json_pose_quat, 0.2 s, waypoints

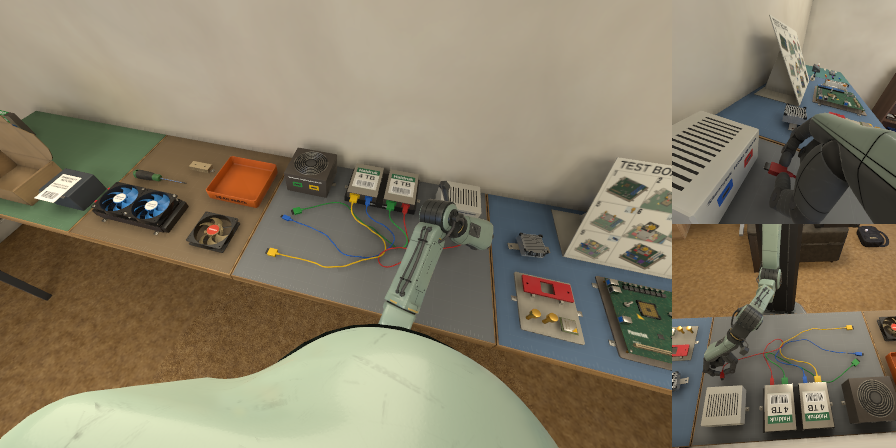R 697 -152 33, 43 2 -90, 12 -99 4, 2, tips 23 40 128, 28 68 131, 8 54 76, -13 52 67. Base. Head 23 54. Camera 98 28 743, 55 23 -81, 39 -92 0
{"arm": {"position": [0.697, -0.152, 0.033], "rotation": [0.004, 0.973, 0.064, 0.223], "gripper": 0.002, "thumb": [0.023, 0.040, 0.128], "index": [0.028, 0.068, 0.131], "middle": [0.008, 0.054, 0.076], "ring": [-0.013, 0.052, 0.067]}, "base": [0.000, 0.000, 0.000], "head": [0.397, 0.936]}

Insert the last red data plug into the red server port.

{"arm": {"position": [0.714, -0.152, 0.030], "rotation": [0.010, 0.973, 0.056, 0.224], "gripper": 0.000, "thumb": [0.026, 0.055, 0.121], "index": [0.027, 0.053, 0.122]}}
